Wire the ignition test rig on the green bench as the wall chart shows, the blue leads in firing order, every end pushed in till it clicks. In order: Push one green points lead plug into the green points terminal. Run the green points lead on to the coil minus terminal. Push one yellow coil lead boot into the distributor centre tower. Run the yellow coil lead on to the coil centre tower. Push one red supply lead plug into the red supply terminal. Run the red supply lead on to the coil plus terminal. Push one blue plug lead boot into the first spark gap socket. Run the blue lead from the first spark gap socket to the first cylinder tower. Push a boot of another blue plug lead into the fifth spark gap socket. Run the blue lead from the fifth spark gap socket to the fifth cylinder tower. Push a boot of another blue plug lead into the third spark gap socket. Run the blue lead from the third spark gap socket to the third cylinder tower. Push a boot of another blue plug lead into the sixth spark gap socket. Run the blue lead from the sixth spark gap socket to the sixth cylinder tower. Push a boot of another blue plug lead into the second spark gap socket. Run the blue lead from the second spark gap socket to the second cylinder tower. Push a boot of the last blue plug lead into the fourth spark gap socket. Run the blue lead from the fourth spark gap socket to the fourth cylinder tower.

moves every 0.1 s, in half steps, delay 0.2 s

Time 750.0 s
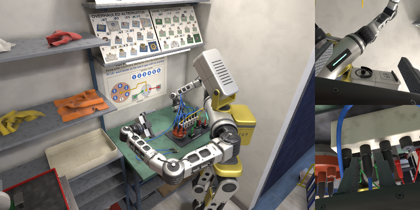C531 R553738587541575449577501564027e589657606 L500658472571513569461426554110e514660386

R486490519
R469480539
R448472556499498504500
R432466564501494508500
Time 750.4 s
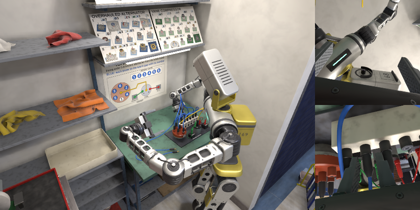C531 R552737588541576449577501564027e589656606 L500658471571513569461426554110e514660386

R411466553506486519500
R395472532510480530500
R391480506514476538500
R392484488519474541500e472488497
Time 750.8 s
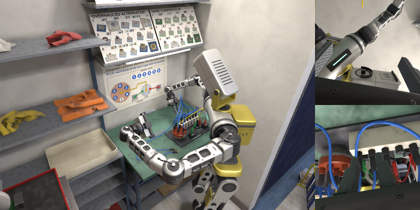C531 R537730601538579452573506568027e578656605 L500658472571513569461426554110e514660386

R399486472521474543500e481486499
R403484463523474542500e485486496 Le499508502
R409484458526474542500
R413482453527474540505
